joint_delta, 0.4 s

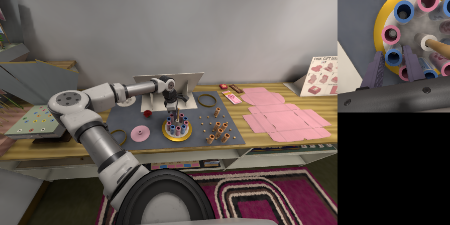R joints -52 103 99 110 69 67 49, 701 -75 91, -5 -26 -97, -98 20 0, 31. Torso joints 624. Base. Head -3 48. Camera 249 -4 614, 67 -3 -74, -5 -100 0

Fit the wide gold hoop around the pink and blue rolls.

R513544444485449546481491 B500500500
